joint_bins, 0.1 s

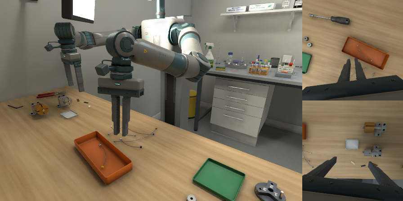R joints 86 3 -75 63 -101 101 -121, 703 40 136, 0 0 -100, 0 -100 0, 128. L joints 66 43 -40 67 54 -103 41, 744 503 100, 15 6 -99, 53 -85 3, 17. Torso joints 667. Camera 986 916 392, -62 -69 -38, -74 68 -2

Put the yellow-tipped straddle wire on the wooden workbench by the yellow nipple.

128 128 128 128 128 128 128 255 134 120 125 107 123 135 121 33 128
